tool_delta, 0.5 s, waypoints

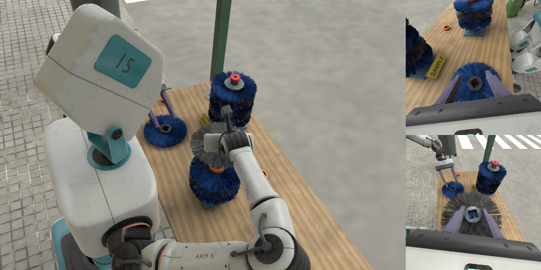R 98 776 683, -5 71 70, 100 0 7, 51. L -104 1003 977, 47 71 -53, -75 0 -67, 75. Base. Camera 1078, 4 74 67, 100 -6 0

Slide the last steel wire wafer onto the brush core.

R478500528500500500490 L500500500 B500500500
